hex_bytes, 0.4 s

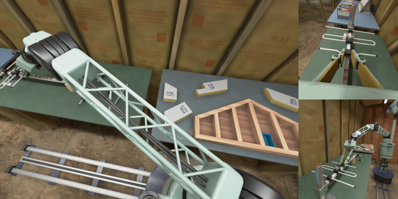R -885 652 661, -75 65 14, 18 0 98, 27. Base. Camera 799, 0 84 55, 100 0 0

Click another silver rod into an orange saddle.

7587FE897800800800FFC800800800
